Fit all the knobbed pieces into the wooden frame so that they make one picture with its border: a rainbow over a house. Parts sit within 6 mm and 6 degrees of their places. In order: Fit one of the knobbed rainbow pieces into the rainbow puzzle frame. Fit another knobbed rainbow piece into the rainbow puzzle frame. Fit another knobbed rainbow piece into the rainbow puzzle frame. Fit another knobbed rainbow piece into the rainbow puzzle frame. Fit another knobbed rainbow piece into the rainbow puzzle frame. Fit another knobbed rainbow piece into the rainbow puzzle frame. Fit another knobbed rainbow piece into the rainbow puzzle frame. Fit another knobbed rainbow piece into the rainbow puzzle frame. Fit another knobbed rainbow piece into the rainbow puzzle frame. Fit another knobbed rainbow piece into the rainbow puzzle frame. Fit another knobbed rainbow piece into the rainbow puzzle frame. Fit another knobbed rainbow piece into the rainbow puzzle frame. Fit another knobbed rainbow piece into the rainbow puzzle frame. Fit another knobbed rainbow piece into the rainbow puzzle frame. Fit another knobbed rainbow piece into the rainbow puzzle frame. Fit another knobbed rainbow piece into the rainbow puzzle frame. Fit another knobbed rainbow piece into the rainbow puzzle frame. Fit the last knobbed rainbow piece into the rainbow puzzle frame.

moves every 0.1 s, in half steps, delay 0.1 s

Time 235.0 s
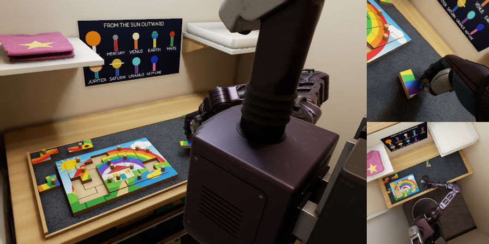C530 R506627440500600500434500576006t513530605i520548606m505548605r492534552l482533547e590567430

R388500431500480500500e377478549
R390500434500480502500e374482536
R390500432500480502500e371486526
R390498432500478500500e373486516
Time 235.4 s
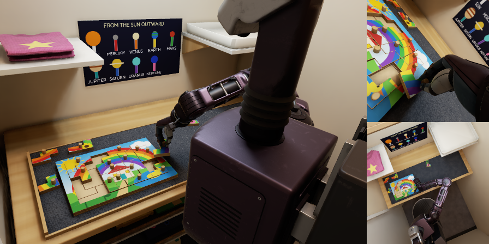C530 R486627429500600500426500567006t513530605i520548606m505548605r492534552l482533547e564563438

R390498432500478500500e373492504
R390498432500480500500e379496495
R390500432498480502500e381500483
R390498432500480502500e383500473
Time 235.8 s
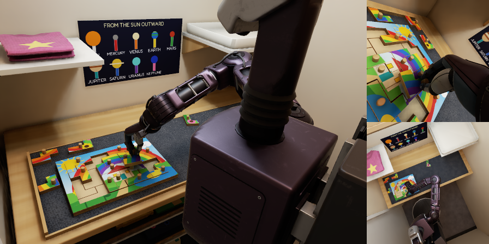C530 R464627415501600500417501555006t513530605i520548606m505548605r492534552l482533547e538562438

R392500432500480502500e390502466
R405502438500482500500
R425508452500486500500
R456518472500492502500
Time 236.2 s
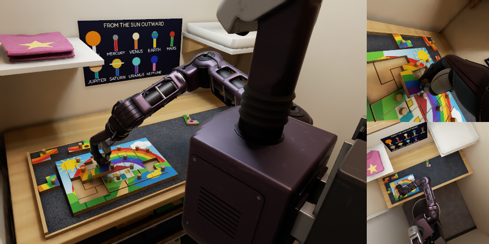C530 R443629403501600500410501544006t513530605i520548606m505548605r492534552l482533547e518562431

R482524487
R497518495
hold
hold
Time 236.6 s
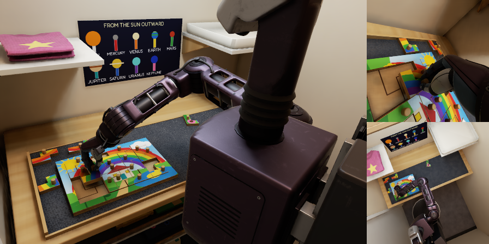C530 R442632402500600500410500543006t513530605i520548606m505548605r492534552l482533547e515566430

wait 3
R502498498
hold
R502498498
hold
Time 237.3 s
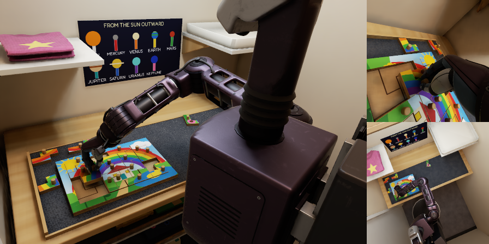C530 R442632402500600500410500543006t513530605i520548606m505548605r492534552l482533547e516565430

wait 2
R500500498
R498502500496500499500
R498506500
R500510500496500499500
R500512498
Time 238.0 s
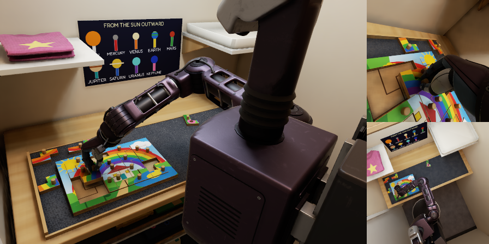C530 R442633403500600498410501543006t513530605i520548606m505548605r492534552l482533547e516566430

R500510498
R498508498
R498508498
R498510498
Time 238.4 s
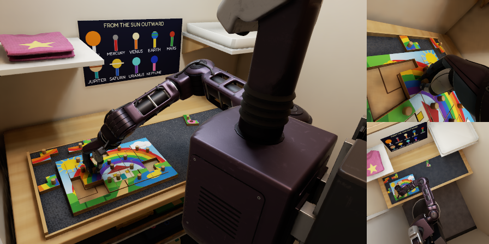C530 R442635403500600497410502543006t513530605i520548606m505548605r492534552l482533547e516568430

R501508496
R501504496
hold
hold
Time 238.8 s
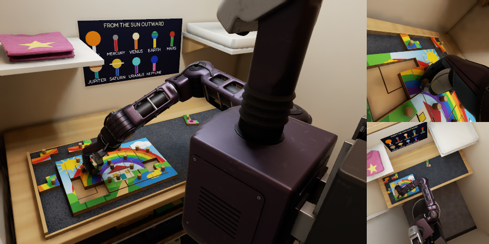C530 R442636403500600497410502543006t512529605i520548606m505548605r492534552l482533547e516569430

Rt501502499i500498499
Rt500501500i500499500
Rt500498500i500502500m500502500
Rt500496500i500504500m500504500
Rt500496500i500505500m500505500
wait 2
Ri500503500
R498494500
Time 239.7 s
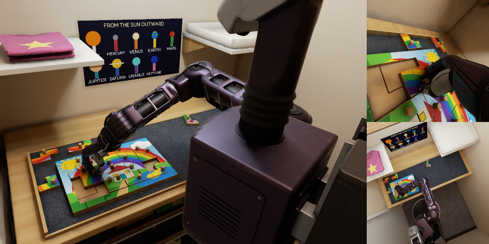C530 R442636403500600497410502543014t512525605i520552605m505553605r492534552l482533547e516569430

R498480500
R495468503502498500500r500500501l500500501e502472500
R487468516i500499500r500500502e502468500
R473478538t500498500i500502500m500503500
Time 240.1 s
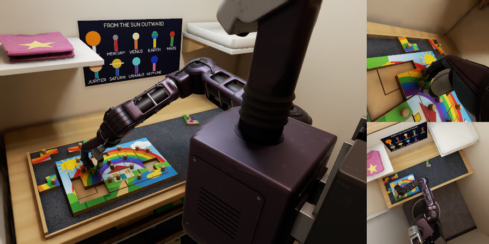C530 R441632404500600498409501542016t512525605i520554605m505553605r492534553l482533548e516565430

R453488567502496500500r500500502l500500501
R437496590502494500500t500498500i500502500l500500501
R429498603502494500500l500500501
R429498603504494501500r500500501e465510478
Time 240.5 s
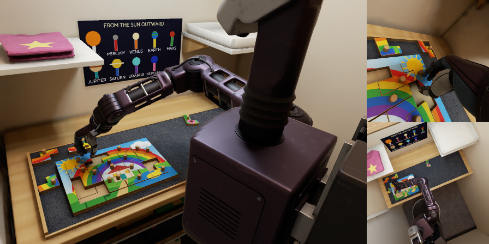C530 R430630421501600498408502540020t512523605i520556605m505556605r492534555l482533549e514565429

R440500587l501500501
R454502565504496503500
R475508536
R489510514
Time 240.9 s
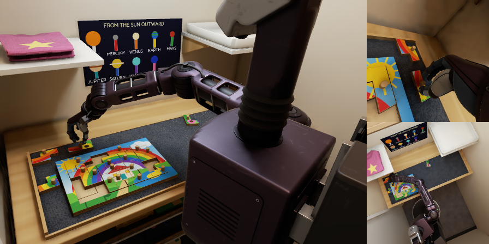C530 R420631436500600500407500537020t512523605i520556605m505556605r492534556l482533550e507569424

hold
R498502498
hold
R500500498
hold
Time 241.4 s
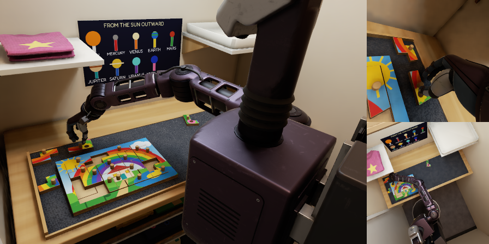C530 R420632437500600500407500537020t512523605i520556605m505556605r492534556l482533550e506570424

R502510498
R502524498t500501500i500498500m500498500
R502528498t501504499r500500499l500500499e495510495
R500522498t500503500r500499500l500499500
R500512498t500505500i500495500m500495500r500499500
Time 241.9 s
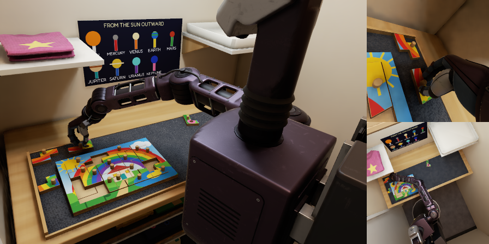C530 R420636437500600500407500537017t513525604i520554605m505555605r492534555l482533549e506572423

R500510498r500500501l500500501
Rt500504500i500495500m500495500r500501500
Rt500502500i499499500m500499500
Rt500504499i499498499m500499499r500500498l500500499
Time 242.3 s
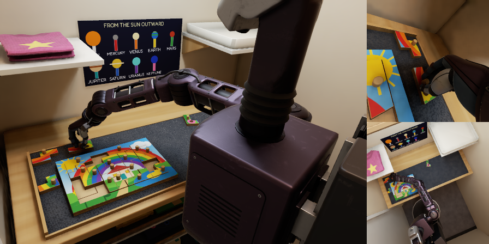C530 R420638437500600500407500537009t513528605i520550605m505550605r492534556l482533550e506573423

Rt500504499m500498499r500500497l500500498
hold
Rl500500498
Rr500501499l500501498
hold
Rr500500499
hold
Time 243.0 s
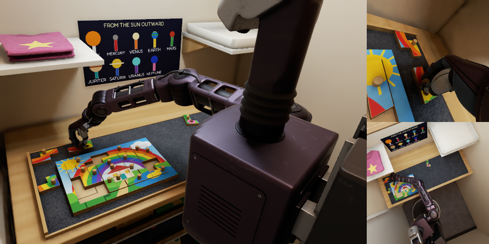C530 R420638437500600500407500537007t513529604i519549605m505550605r492535552l482534547e506573423

R500494498
R500476498
R501456496500502500500
R504446489500508500500
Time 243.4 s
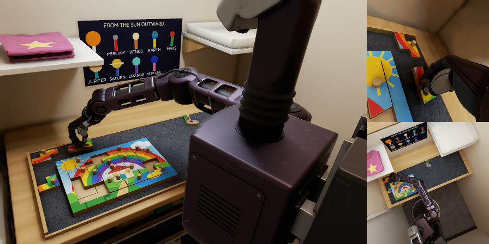C530 R420632437500600500407500538007t513530604i519549605m505549605r492534552l482534547e506570424

R509452473500520500500
R513472451500540500500
R518490434500556498500
R522498423500566500500e472476477
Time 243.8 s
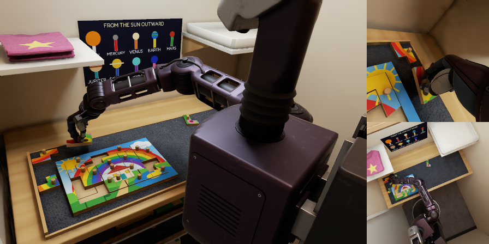C530 R423627429500600500419500559007t513530604i519549605m505549605r492534552l482534547e506563424

R525500419500572500500e461482467
R525498417500574500500e448482452
R523500415500576500500e437472434
R523500415500574498500e435464421
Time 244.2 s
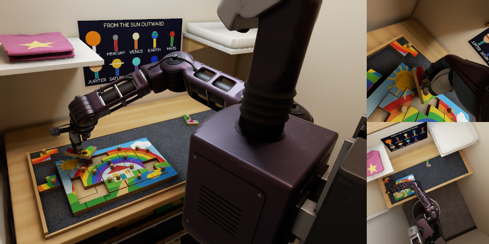C530 R427627413499600500458500591007t513530604i519549605m505549605r492534552l482534547e497559415

R525500415500574498500e435456407
R525500415500574498500e440454394
R524500421500572500500e447458389
R521504431498562500500e459474401
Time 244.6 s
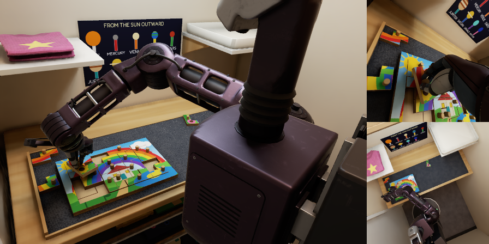C530 R432628397499600501507499600007t513530604i519549605m505549605r492534552l482534547e485550395

R516510446498546500500e472492428
R510520469498526498500e483510458
R504524487500512498500e491520484
Re496514497
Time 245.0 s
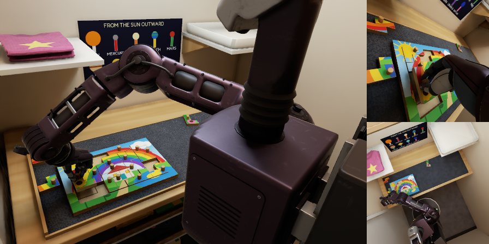C530 R434631389500600501529499596007t513530604i519549605m505549605r492534552l482534547e481551385

R500504498
hold
hold
hold
R500502498496498499500
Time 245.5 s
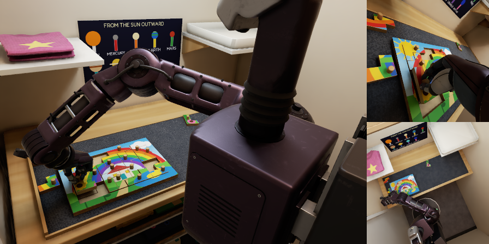C530 R434632389500600501529499596007t513530604i519549605m505549605r492534552l482534547e480551385

R500504498492498497500
R500506498
R500508498498498500500
R500510498
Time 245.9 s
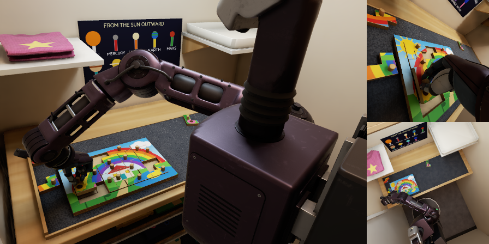C530 R434634389502600497528502596007t513530604i519549605m505549605r492534552l482534547e480552386

R502510500500500500500
R500508500
R500508500
R500510500
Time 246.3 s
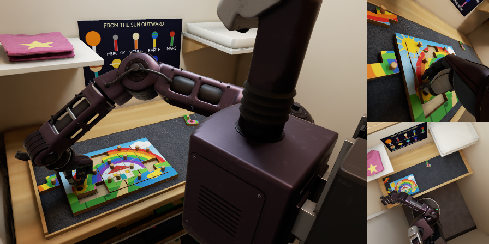C530 R434636389502600497528502596007t513530604i519549605m505549605r492534552l482534547e480554386

hold
R500502498
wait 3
Ri500499500
Rt500501500m500499500
Rt500499500i500501500m500501500
Rt500497500i500503500m500503500
hold
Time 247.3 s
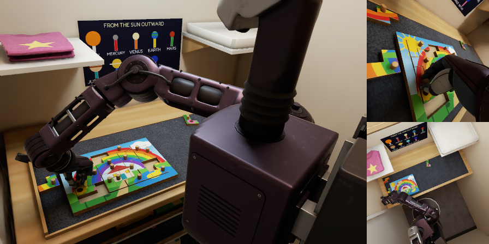C530 R434636389502600497528502596008t513529604i519550605m505551605r492534552l482534547e480555386

hold
hold
R502490498
R502476498i500502500
R496468499500494500500t500499500i500500501r500500501l500500501
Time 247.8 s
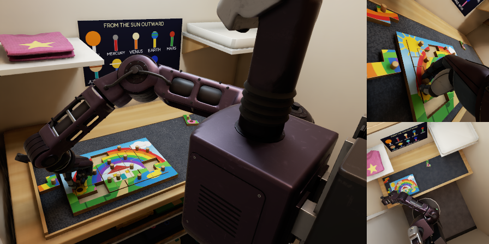C530 R434635389502600497528502596012t512527604i519552605m505552605r492534552l482534547e480553386

R490470500500484502500t500498500i500501500m500501500r500500502
R475480502500464502500t500496500i500503500m500503500e507494518
R461490503502442502500r500500502l500500501e510514534
R448498505502428502500r500500502l500500501e513528543
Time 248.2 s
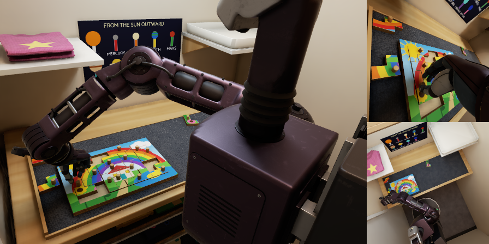C530 R430630390502600497511503599016t512525604i519554605m505554605r492534553l482534548e482552390

R442500506501420504500e514538549
R446500505501424504500l501499502e516542550
R455502502503436505500e519542544
R469504501503456505500e511536528
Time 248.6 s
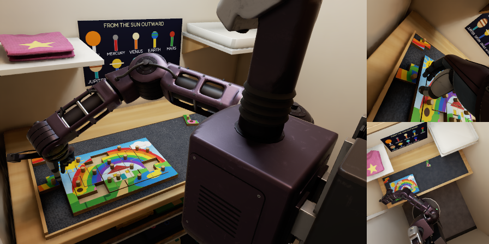C530 R419630391501600499460501591019t512523604i519556605m505555605r492534555l482533549e485560399

R484508499502476502500e505528515
R494508499e504518509
hold
hold
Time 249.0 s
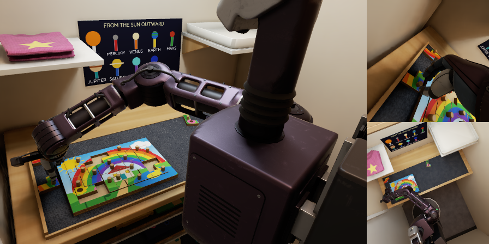C530 R416632391500600500446500584019t512523604i519556605m505555605r492534555l482533550e486564401

R500500498500500500500
hold
hold
R502516498e501520504
R502530498
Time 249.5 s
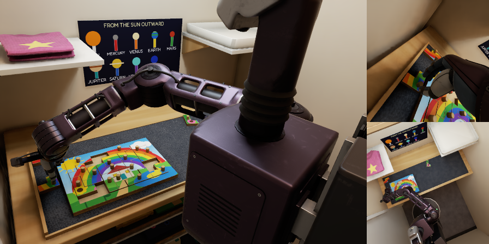C530 R416633391500600500446500584019t512523604i519556605m505555605r492534555l482533550e486565401

R502530498t501504499m500499499r500500499l500500499e502538502
R500520498t500504500i500497500m500496500r500499500l500500501e505534505
R500512498t500504500l500500501e507524505
R502506498i500497501r500500501l500500501e502518502
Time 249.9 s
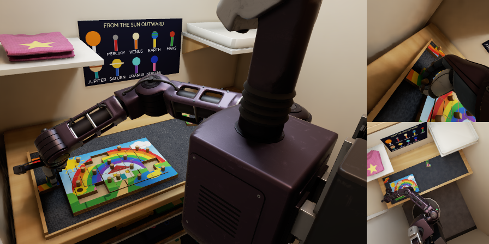C530 R416638391500600500446500584014t513527604i520554605m505553605r492533555l482533550e486572402

Rt500503500i500497500m500496500e504506503
Rt500503500i500496500m500496500
R500504498t500503500i500494500
Ri500498499m500500499r500500499l500500499
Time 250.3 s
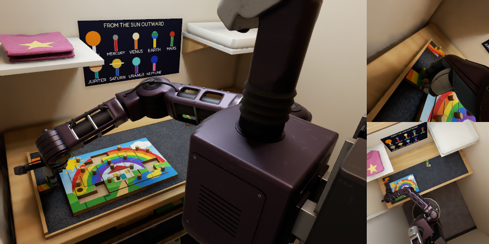C530 R416637392500600500446500584008t513529604i520551606m505549605r492534556l482533551e487573402

Rt500502499r500500498l500500498
Rr500500497
Rl500500498
hold
Rr500501499l500501498
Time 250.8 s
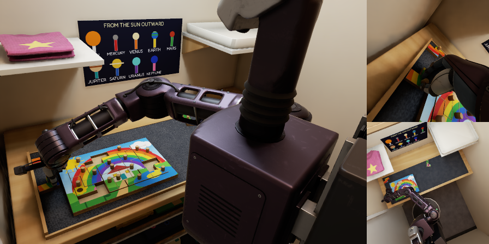C530 R416638392500600500446500584009t513529604i520552605m505549604r492534552l482533547e487573402

hold
Rr500501499
R501490496
R501470496e506496509
R500452500500494500500t500501500e507492516
R499446504500488500500e513478521
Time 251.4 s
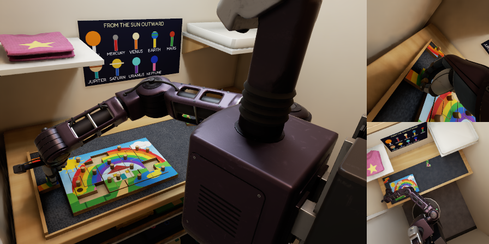C530 R416634391500600500446500584008t513530604i520551605m505550604r492535552l482534547e488572404

R496456513500474500500
R492476523500454500500e525472539
R494494533500436500500i500499500e538490549
R497500538500428500500
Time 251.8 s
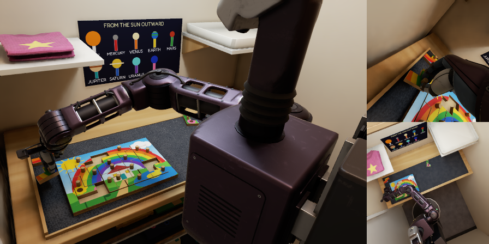C530 R415627395500600500427500569008t513530604i520551605m505550604r492535552l482534547e493567411

R503500539500426502500
R511498539500424502500
R520498538500422500500
R524500539500422500500
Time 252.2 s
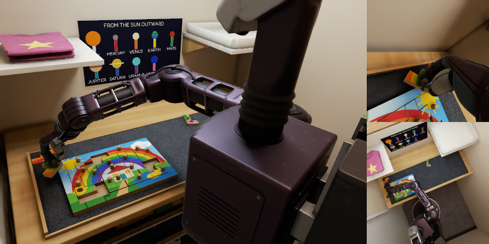C530 R416627403500600500403500523008t513530604i520551605m505550604r492535552l482534547e503569421

R530500538500424500500
R536500537500424500500
R545500534502422500500
R549500531502422502500
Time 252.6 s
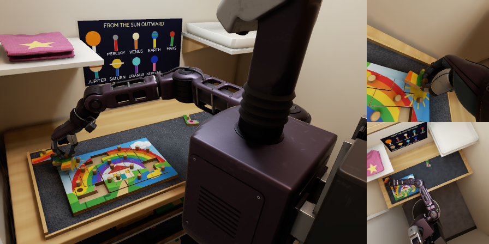C530 R423627411500600499404500471008t513530604i520551605m505550604r492535552l482534547e510575426

R558498529500422502500e517522509
R564498526500422500500e513514504
R569498523502422500500e509504504
R574502517502424500500e505494507
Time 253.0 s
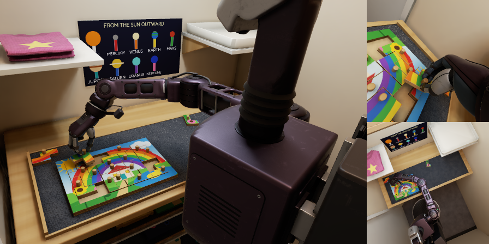C530 R435627417499600499433499426008t513530604i520551605m505550604r492535552l482534547e514578428

R576500516502426498500e509480508
R577498514500430498500e511468508
R578498508502432498500e510454510
R583500503502434498500
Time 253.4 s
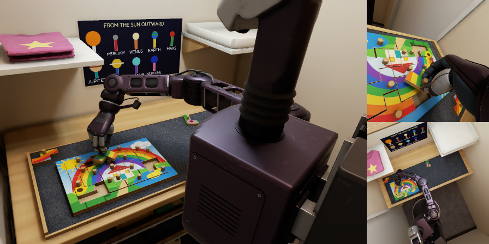C530 R450627421499600499477499403008t513530604i520551605m505550604r492535552l482534547e516572430

R589500500502432498500
R598500497500430498500e510406500
R597502493502432498500i500499500e511416498
R587504489502442498500e516444501
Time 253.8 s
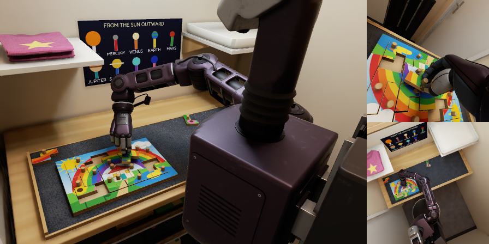C530 R468627421498600499524499403008t513530604i520551605m505550604r492535552l482534547e519556431

R567514490503456496500e517482505
R540524495503474496500i499498500m500499501
R517524497
R504512499500498498500m500499500
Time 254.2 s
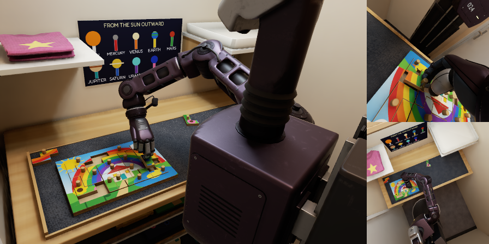C530 R479631419499600500548500412007t513530604i520551605m505549605r492535552l482534547e522555432

Rt501502499
Rm500499499
Rm500499500
Rt500502500
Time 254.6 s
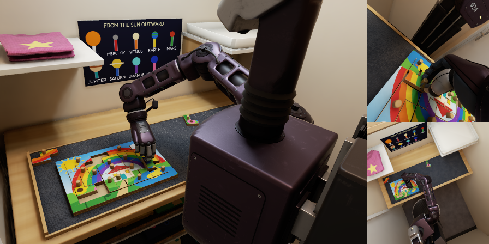C530 R479632419500600499549499413007t513530604i519550605m505549604r492535552l482534547e522556432

hold
R501498496500498498500i500498499
R499502494502498488500e467486482
R497506493504498480500t500503499e436474462
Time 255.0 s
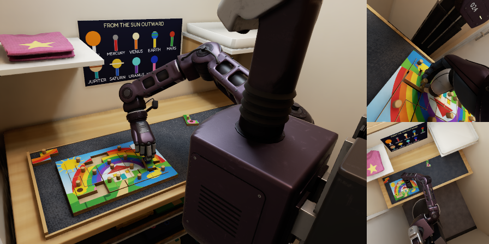C530 R480632419501600499549499413007t513530604i519550605m505548605r492535552l482534547e519555431

R495508495505500485500
R496508497
R502510498
R502510498
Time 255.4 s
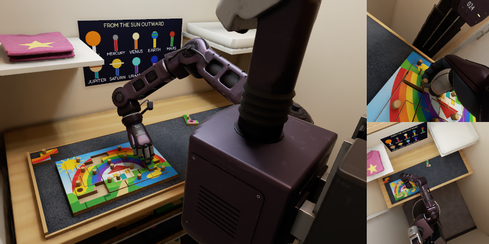C530 R479634419510599501549496413006t513530604i520550605m505548605r492535552l482534547e513553427

R501510496
R501510496
R501498496
hold
